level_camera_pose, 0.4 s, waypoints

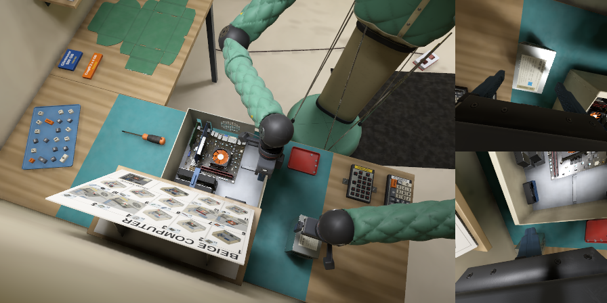R 98 866 250, -10 94 -32, 28 34 90, 0. L 262 932 79, 0 100 0, -95 0 31, 104. Base. Camera 1138, -1 93 36, 100 1 0
R524717312490594468528534590000 L566733270500600500405500531104 B500500500

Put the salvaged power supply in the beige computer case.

R524717312490594468528534590001 L566749270500600500405500530104
